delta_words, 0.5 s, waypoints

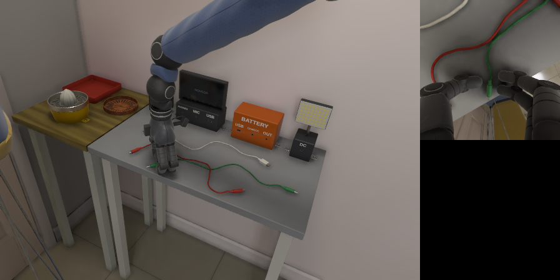R -104 612 734, -1 100 0, 43 0 -90, 28, tips 0 -26 159, 15 24 160, -15 24 160. Base. Camera 1415, 5 57 82, 100 -8 0

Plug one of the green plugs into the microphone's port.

R down 1 close 10t500505500i500495500m500494500
